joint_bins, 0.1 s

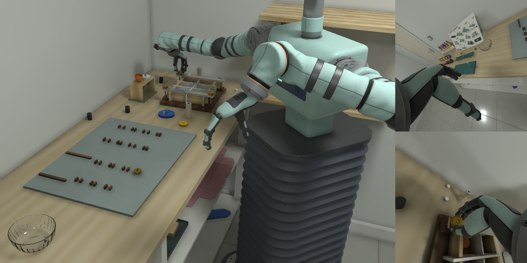R joints 1 66 32 46 66 -129 151, 131 -800 88, 4 3 -100, -94 -33 -4, 20, tips 12 22 104, 20 55 105, 5 55 105. L joints 72 88 -44 113 108 -93 73, 484 315 362, 0 0 -100, -100 0 0, 81, tips 13 10 103, 18 -89 104, 3 -90 105. Torso joints 293. Base. Camera 898 1032 828, -38 -79 -48, -91 42 2

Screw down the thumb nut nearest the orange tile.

117 126 131 142 129 134 117 19 127 124 129 129 131 128 128 130 129 128 128 128 128 128 128 128 255 128 128 128 128 128 128 128 128 128 128 128 128 128
